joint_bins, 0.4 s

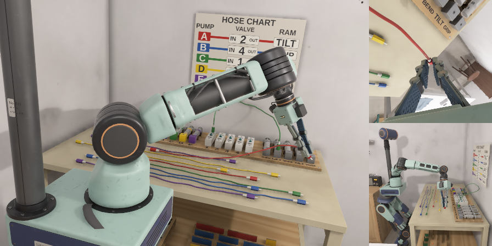R joints -118 -66 -113 72 -91 79 -48, 568 -439 903, 2 -50 -86, 83 -48 30, 13. Torso joints 296. Camera -521 -281 1295, 92 24 -31, 28 -96 7

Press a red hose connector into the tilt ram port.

140 121 155 101 162 120 151 0 128
